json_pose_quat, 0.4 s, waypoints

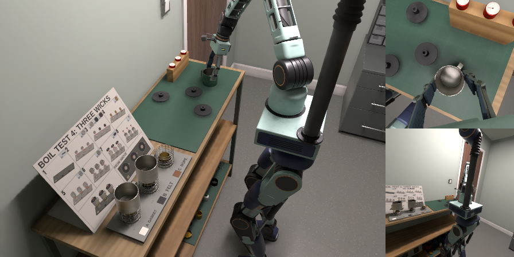R 431 -297 66, 20 16 -97, 60 -80 0, 75. Base. Camera -32 1083 1004, 28 -69 -67, -93 -38 0
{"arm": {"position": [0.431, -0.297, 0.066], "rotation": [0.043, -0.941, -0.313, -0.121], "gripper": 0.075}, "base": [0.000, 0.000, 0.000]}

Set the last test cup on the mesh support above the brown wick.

{"arm": {"position": [0.435, -0.280, 0.096], "rotation": [0.042, -0.940, -0.314, -0.123], "gripper": 0.065}}
